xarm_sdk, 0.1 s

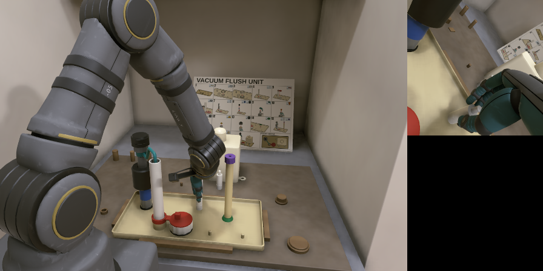R 443 -132 74, 3 -4 -100, 95 30 2, 18, tips 13 22 105, 18 53 105, 3 53 106. Base. Camera -222 -237 541, 91 12 -40, 13 -99 0
arm.set_servo_cartesian([443.2, -131.8, 73.7, 178.8, 2.5, 107.4])
arm.set_gripper_position(193)
arm.move_thumb(13.3, 22.2, 104.8)
arm.move_index(17.9, 53.2, 105.1)
arm.move_middle(2.8, 52.9, 105.7)
base.move(0.0, 0.0, 0.0)

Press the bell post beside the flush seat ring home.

arm.set_servo_cartesian([443.3, -133.3, 88.8, 180.1, 0.4, 107.4])
arm.set_gripper_position(99)
arm.move_thumb(12.3, 28.2, 104.3)
arm.move_index(17.9, 49.6, 105.2)
arm.move_middle(3.8, 48.4, 104.7)
